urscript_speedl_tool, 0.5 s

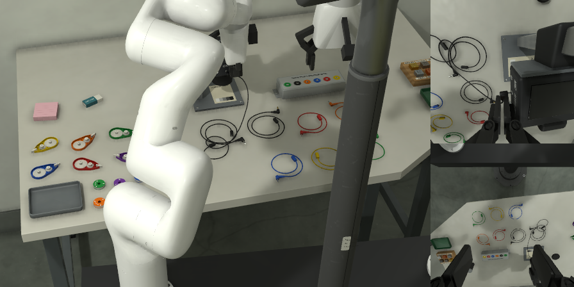R 246 869 1259, 0 100 0, -99 0 -11, 89. L 45 1049 1491, 5 99 12, -15 -11 98, 4. Camera 1191, 0 66 75, 100 1 0

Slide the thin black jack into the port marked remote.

speedl(in_tool([0.000, 0.000, 0.000, 0.00, 0.00, 0.00]), a=5) # right
rq_move(0) # right
speedl(in_tool([-0.001, -0.001, -0.004, 0.01, -0.01, 0.00]), a=5) # left
rq_move(200) # left
